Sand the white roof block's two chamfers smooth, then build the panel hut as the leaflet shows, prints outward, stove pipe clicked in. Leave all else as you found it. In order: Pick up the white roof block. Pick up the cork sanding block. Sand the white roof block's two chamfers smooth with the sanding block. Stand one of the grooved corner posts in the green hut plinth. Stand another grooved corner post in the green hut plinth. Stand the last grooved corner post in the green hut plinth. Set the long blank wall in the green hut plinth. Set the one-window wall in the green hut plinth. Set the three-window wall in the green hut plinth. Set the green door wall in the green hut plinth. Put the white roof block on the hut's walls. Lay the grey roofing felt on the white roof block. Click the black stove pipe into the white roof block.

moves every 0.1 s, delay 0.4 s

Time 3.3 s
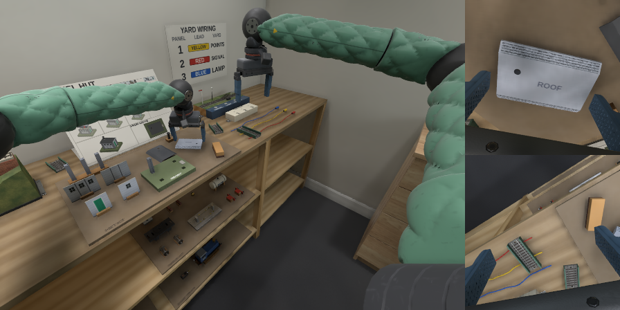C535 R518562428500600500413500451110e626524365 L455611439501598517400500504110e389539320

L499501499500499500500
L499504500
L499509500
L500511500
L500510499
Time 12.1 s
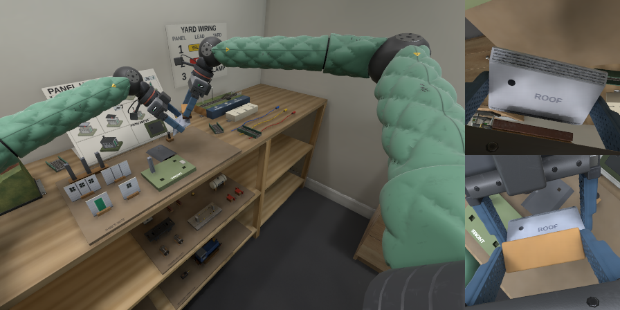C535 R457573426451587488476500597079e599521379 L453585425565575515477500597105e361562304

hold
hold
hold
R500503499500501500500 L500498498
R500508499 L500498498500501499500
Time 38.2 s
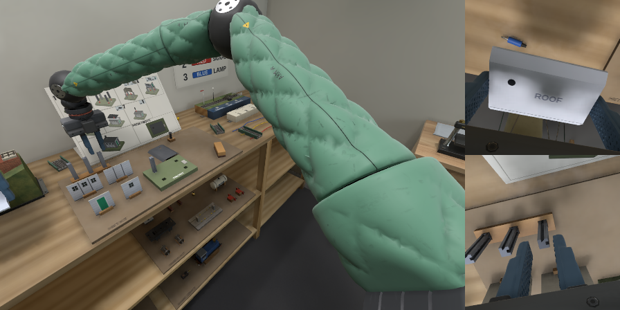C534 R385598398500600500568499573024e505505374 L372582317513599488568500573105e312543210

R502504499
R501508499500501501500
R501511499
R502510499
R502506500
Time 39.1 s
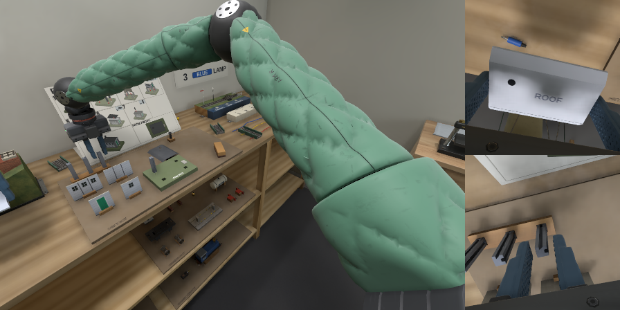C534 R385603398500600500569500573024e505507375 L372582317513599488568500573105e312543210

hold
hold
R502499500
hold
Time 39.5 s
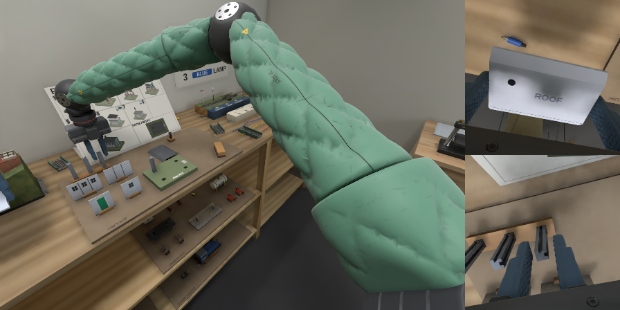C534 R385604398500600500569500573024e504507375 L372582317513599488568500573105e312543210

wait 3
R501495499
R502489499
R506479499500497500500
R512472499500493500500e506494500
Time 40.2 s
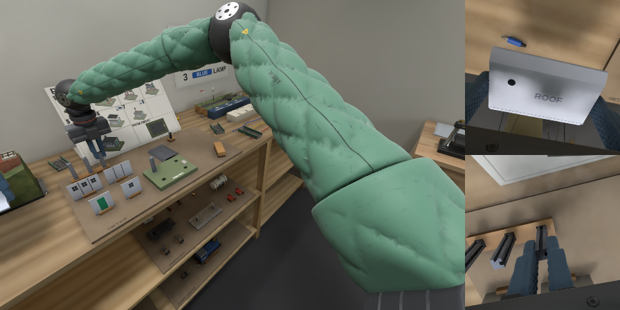C534 R385604398500600500569500573011e504508376 L372582317513599488568500573105e312543210

R525475499500486500500e518493504
R539481498500477500500e532496509
R551490499499470500500e544502514
R556495499499466500500e549506515
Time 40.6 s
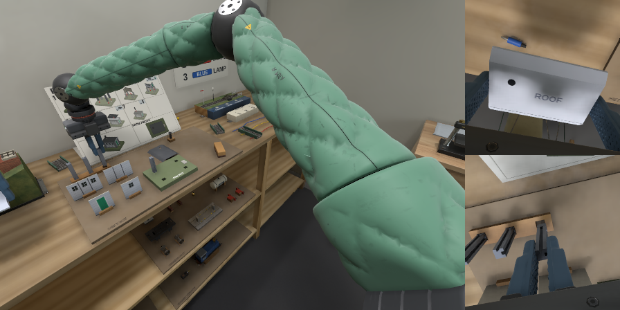C534 R387597398500600500565500576011e508504375 L372582317513599488568500573105e313543210

R558499498499465500500e550509515
R559500497500465500500e552510513
R560499497500464500500e553510510
R559498497500465499500
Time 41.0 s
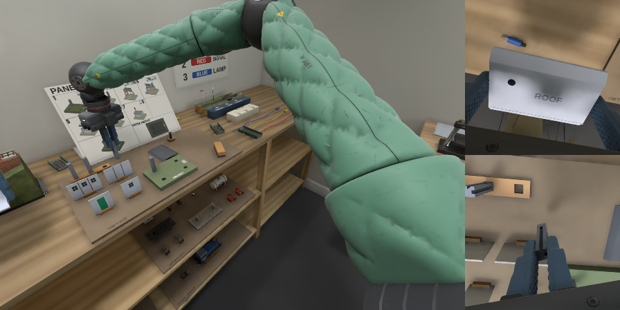C534 R406592398499600500531500595011e527500379 L372582317513599488568500573105e312543210

R560498498500464499500
R560499498500464500500
R556502498499467500500
R551505498499470499500e543516500
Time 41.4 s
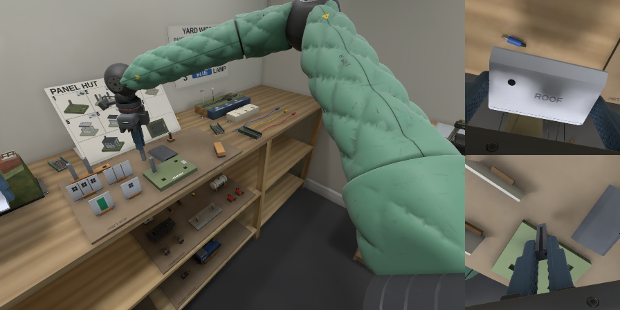C534 R429592396499600500480500598011e552502383 L372582317513599488568500573105e312543210

R537510499500477499500e528513500
R524512499500485500500e516512501
R512511499500493500500
R504507500
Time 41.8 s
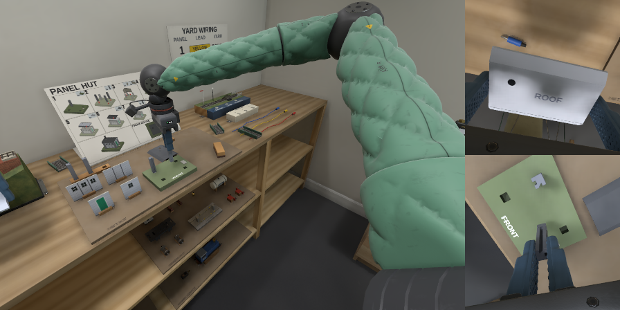C534 R452594396499600500437500578011e575508383 L371582317513599488568500573105e311543209

hold
hold
hold
hold
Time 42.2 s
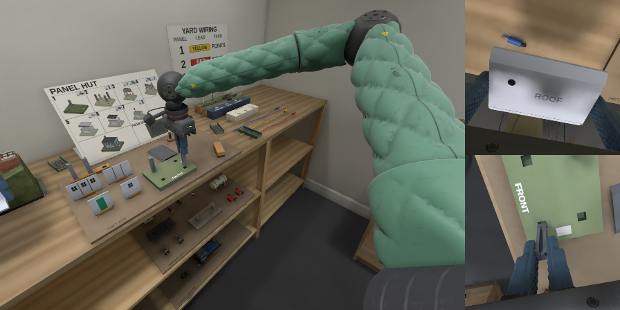C534 R458598396499600500427500568011e581511383 L371582317513599488568500573105e311543209

hold
R501499499
R501499498
hold
R501498499
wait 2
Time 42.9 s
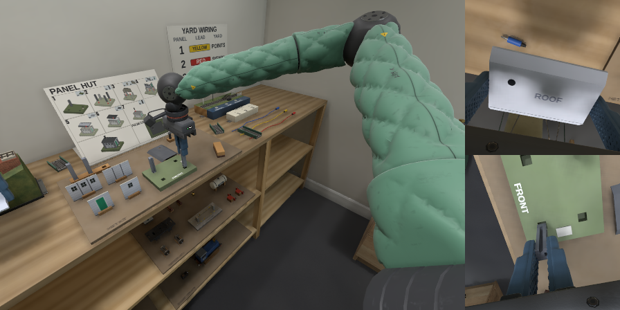C534 R458598396499600500427500568011e581511383 L371582317513599488568500573105e312543209

R501500500
R500501501
hold
hold
hold
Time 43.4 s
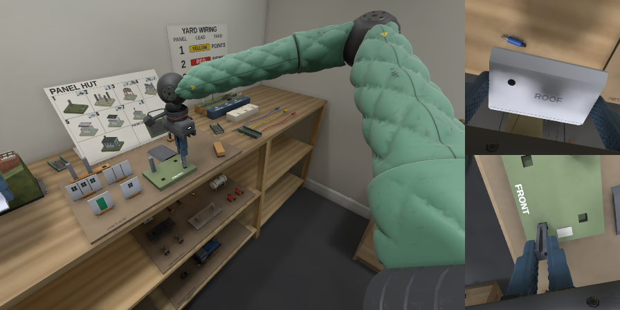C534 R458598395499600500427500568011e581511383 L371582317513599488568500573105e312543210

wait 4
R502500500500500499500
R502501499
R502501499
R501502499
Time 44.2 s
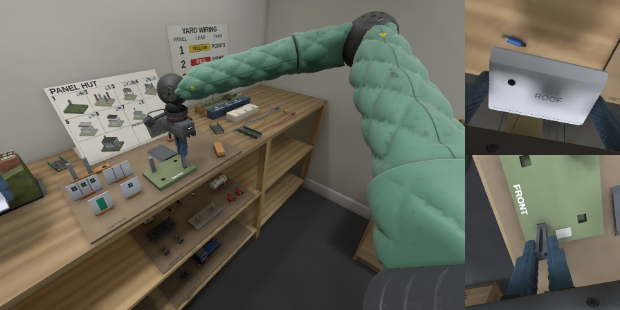C534 R458599396499600500427500568011e580511383 L371582317513599488568500573105e312543209

R501503500
R501505500
R501506500
R501504499
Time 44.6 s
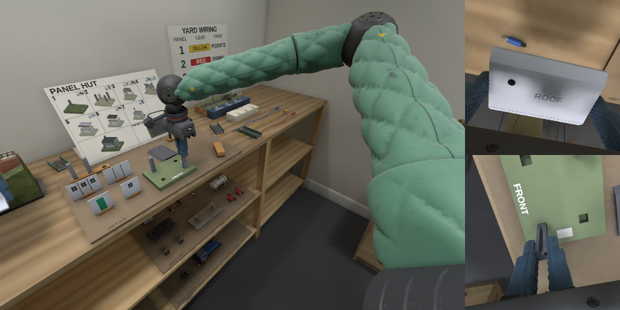C534 R458600396500600500427501568011e580512383 L371582317513599488568500573105e312543209

R501502499
hold
hold
R502499500500500500512
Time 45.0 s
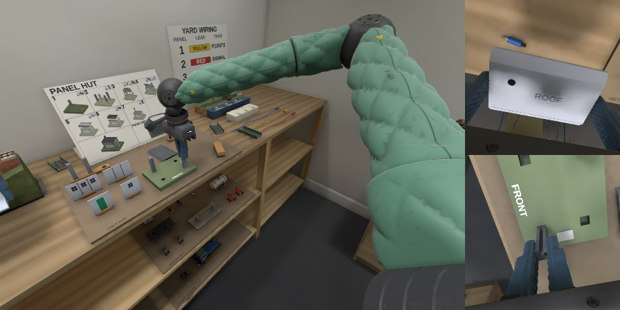C534 R458602396501600499427501568011e579513384 L371582317513599488568500573105e312543209

hold
hold
hold
R501498499
hold
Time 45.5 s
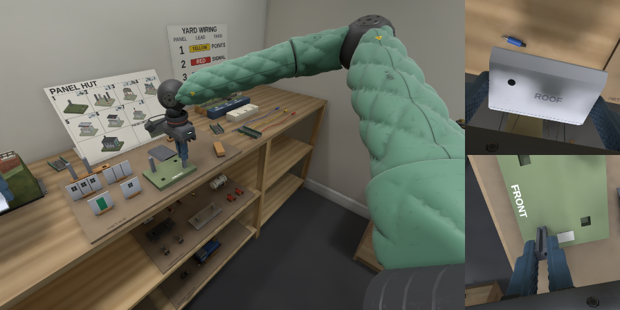C534 R458603396501600500427501568022e580513384 L371582317513599488568500573105e312543209

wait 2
R501495499
R501490499
R500482500
R498478500e494492499
R488479499
R475483497
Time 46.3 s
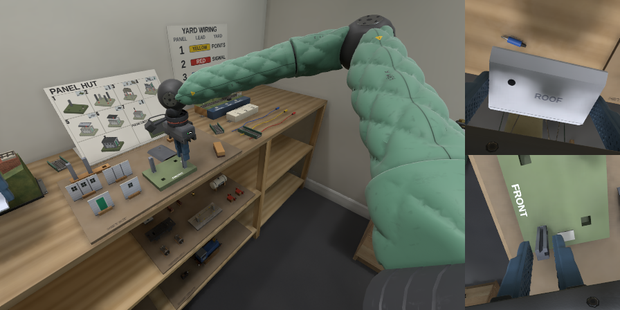C534 R458602396501600500427501568023e580512384 L371582317513599488568500573105e312543209

R458490496
R445494495e441499507
R439498494e434499505
R439498494501500501500e434502503
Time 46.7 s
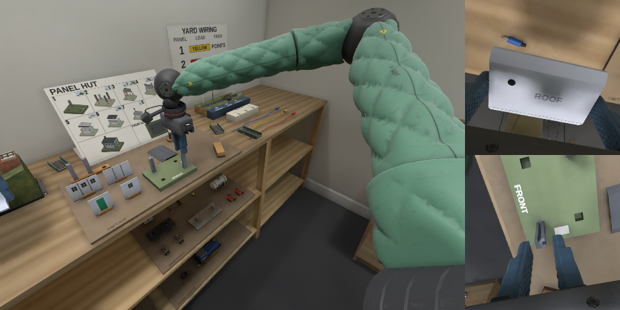C534 R454594396500600500427501568023e575509383 L371582317512599488568500573105e311543210

R439498494e434505501
R441498495e436507498 L502498499500500500500
R441499495e435511496
R440498495e435514494 L502498500
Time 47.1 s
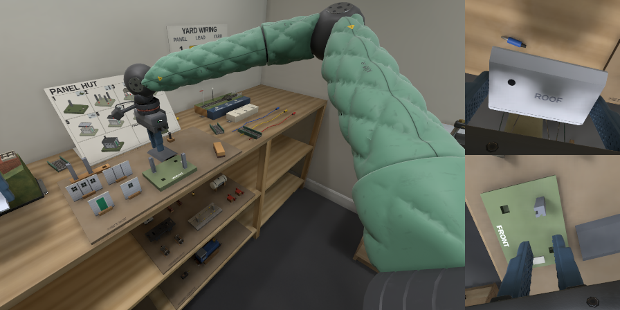C534 R432592394501600499427501568023e551507385 L371582317513599488568500573105e312543209

R440499495500500501500e435515491
R442502495e436517489
R447506495e440520488
R458510496e450521489
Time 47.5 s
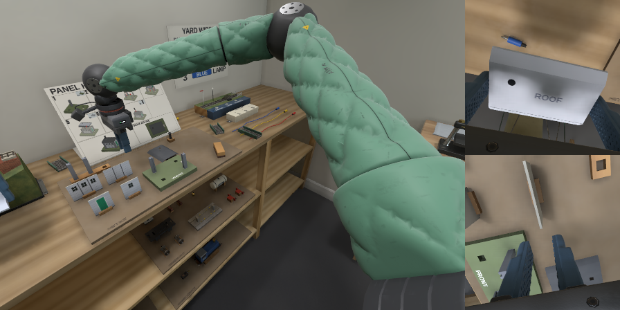C534 R406592392501600500427501568023e527509383 L372582317513598488568500573105e312543210

R473510498
R487507499
R497503500
hold
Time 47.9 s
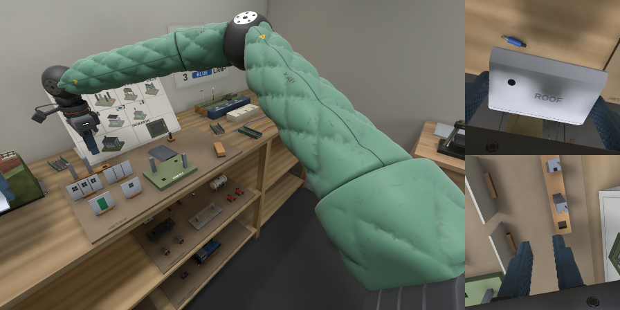C534 R383594390501600499427501568023e505514378 L372582317513598488568500573105e313543210

hold
hold
R501501500
R502505501
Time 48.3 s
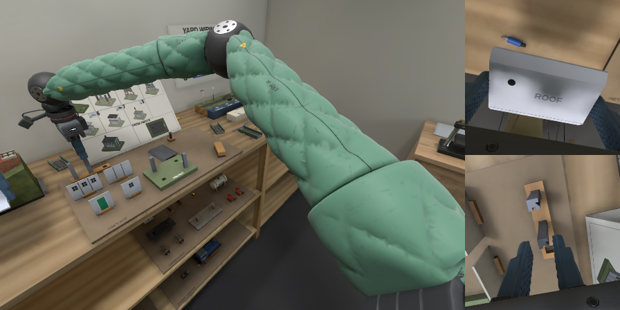C534 R377597390500600500427500568023e501515377 L372582317513598488568500573105e313543210

R502510501500501500500
R502512501
R501510500
R502507500
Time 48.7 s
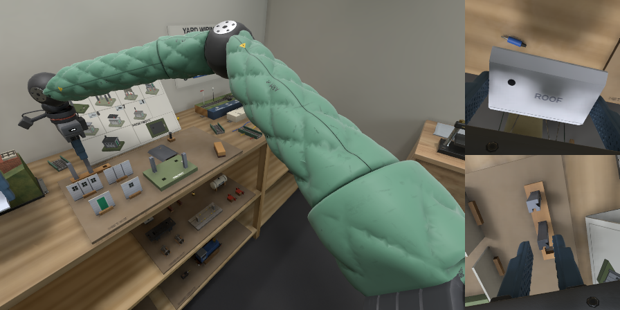C534 R377598390500600500427500568023e501516377 L372582317513598488568500573105e312543210

hold
hold
R501498499
R501499499501500500477
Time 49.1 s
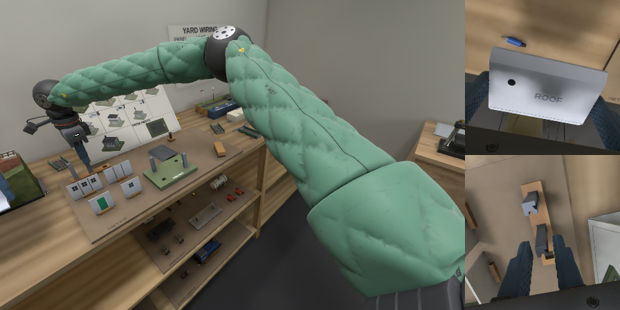C534 R377603390500600500427500569023e501519378 L372582317513598488568500573105e312543210

hold
hold
hold
hold
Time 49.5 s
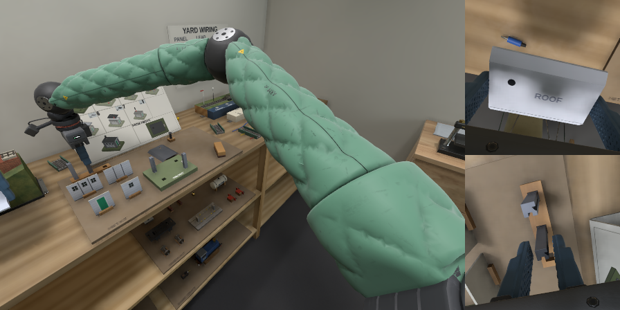C534 R377604390500600500427500569023e501519378 L372582317513598488568500573105e312543210

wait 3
R501495500
R502490500
R503484499
R506478499
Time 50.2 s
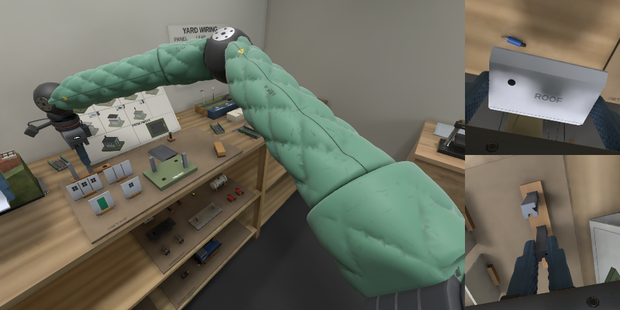C534 R377604390500600501427500569011e501518378 L372582317513598488568500573105e312543210

R514474497
R525474496
R538474495e530485506
R548478493499500500500e538485507
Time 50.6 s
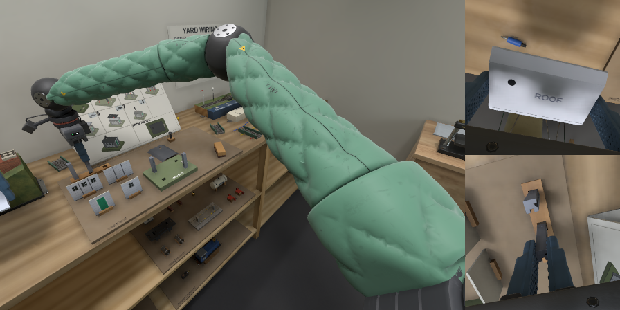C534 R378598390500600501427500569011e502516378 L372582317513598488568500573105e313543210

R554483492e544488508
R556490491e545494509
R555495491e545496508
R556499491e545498506
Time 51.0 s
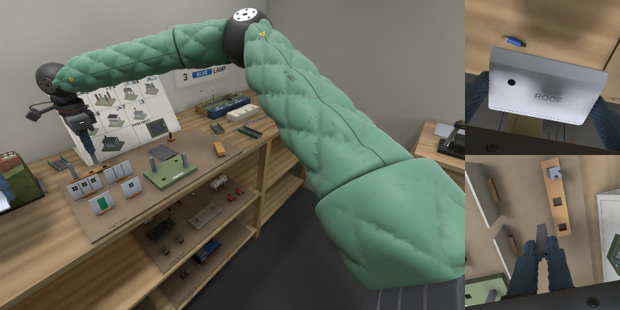C534 R392589388500600501427499569011e517507380 L372582317513598488568500573105e313543210

R556505491
R556509492500499499500
R553515492
R549520492e536510504
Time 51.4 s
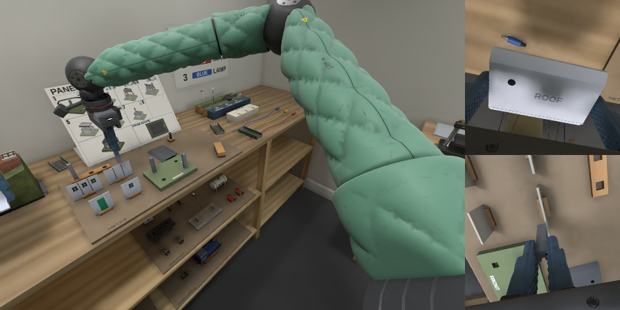C534 R414587384499600501427499569011e538503382 L372582317513598488568500573105e312543210

R539520493
R529517495
R515511497
R507506499
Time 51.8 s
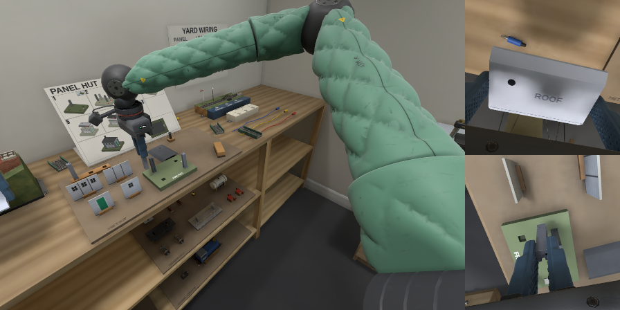C534 R435593381500600501427499568011e558504384 L372582317513598488568500573105e312543210

hold
hold
R502499500
hold
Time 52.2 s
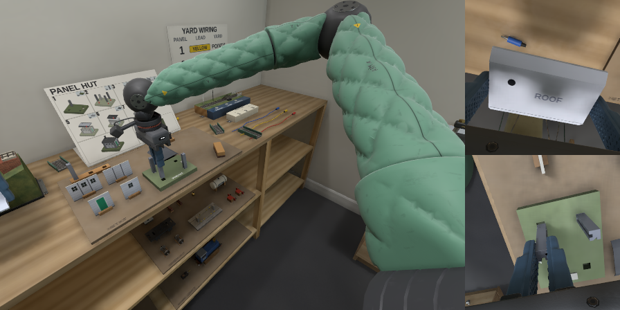C534 R443598380500600501427500568011e564507384 L371582317513598488568500573105e312543210

hold
hold
R500500498
R500501498
hold
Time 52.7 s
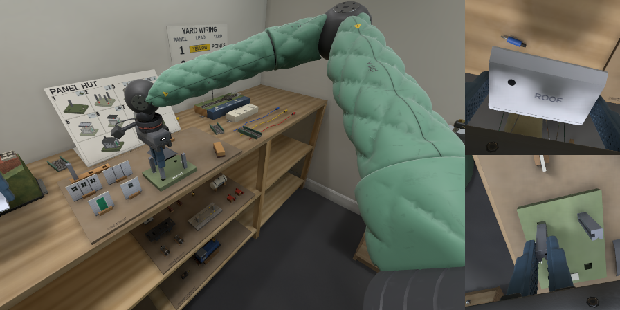C534 R443599380500600501427500568011e565507384 L371582317513598488568500573105e312543210

hold
hold
hold
hold
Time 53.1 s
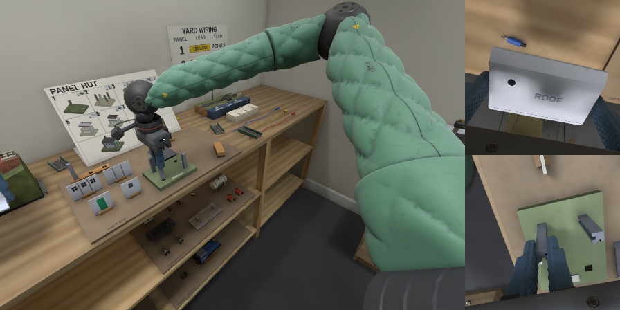C534 R443599379500600501427500568011e564507384 L371582317513598488568500573105e312543210

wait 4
R501500500
R502501500
R502503500
R501503499
R501504499
R501505499
R501504500
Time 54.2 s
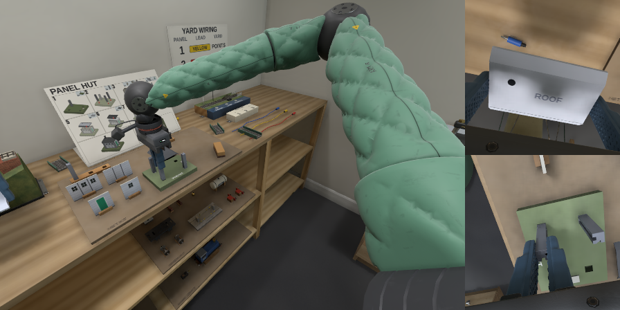C534 R443600380500600501427500568011e564508385 L371582317513598488568500573105e312543210

R501502500
hold
hold
hold
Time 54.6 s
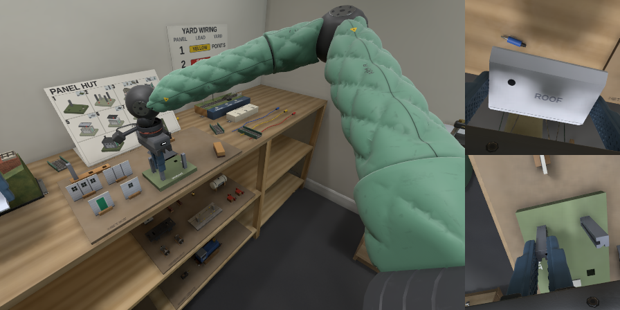C534 R443603379501600501427500568011e564509385 L371582317513598488568500573105e312543210

R502499500500500501512
hold
hold
hold
hold
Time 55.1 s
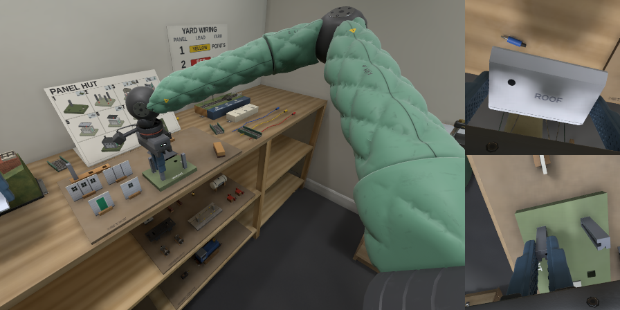C534 R443603380500600500427500568014e564509385 L371582317513598488568500573105e312543210

hold
R501495499
R501490499
R500483500e494494498
R497478500
R486477499
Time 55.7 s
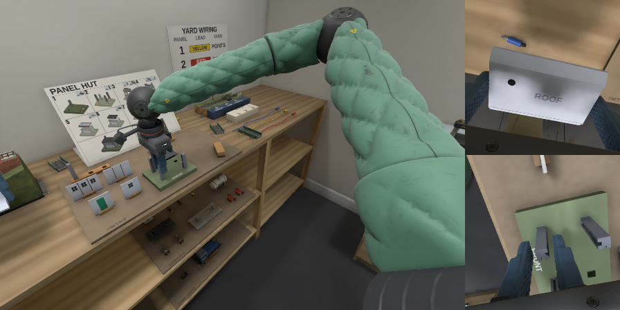C534 R443603380500600500427500568023e564509385 L371582317513598488568500573105e312543210

R474479500
R460486501
R451493501e445502501
R445498501e438503499
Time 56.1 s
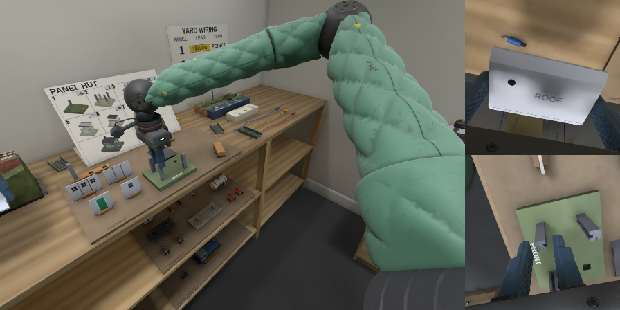C534 R442596380500600500427499568023e563505384 L371582317513598488568500573105e312543210

R444498501
R443498501
R443498501
R444499501e439514492
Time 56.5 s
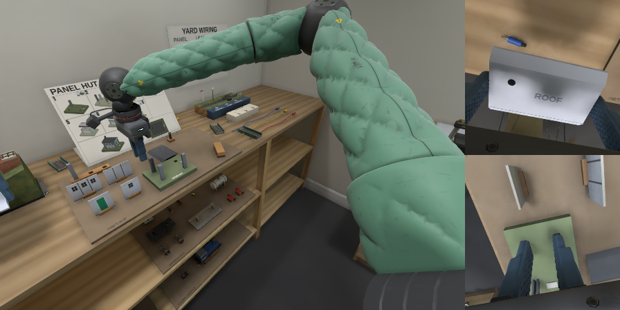C534 R424591380500600500427500568023e544504383 L371582317513598488568500573105e312543210

R445499501e440514489
R446500501e440516487
R448502501
R456507501
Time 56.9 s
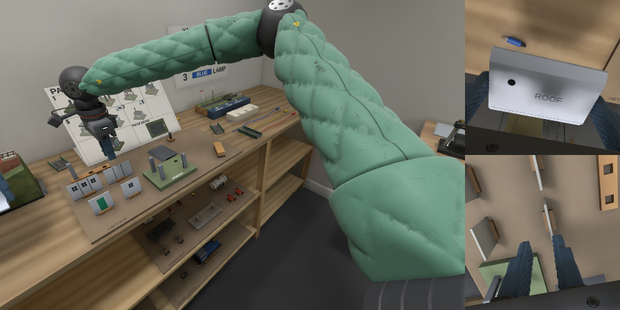C534 R400591381500600500427500568023e521507381 L372582317513598488568500573105e312543210

R467513501
R480512502
R492508501
R499503500
